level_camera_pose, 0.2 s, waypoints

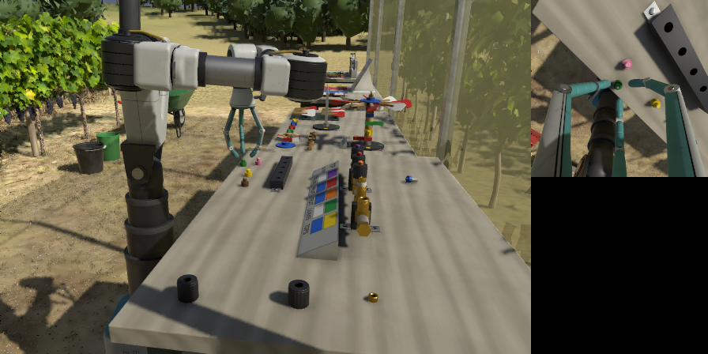R -70 344 1279, 1 100 -1, 15 -1 -99, 40, tips 0 -27 199, 23 13 199, -23 13 199. Base. Camera 387, 0 31 95, 100 0 0
R483586570501600499515499401040t500500500i500500500m500500500 B500500500

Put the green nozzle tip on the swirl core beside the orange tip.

R482587570501600500517500402040t500501500i499500500
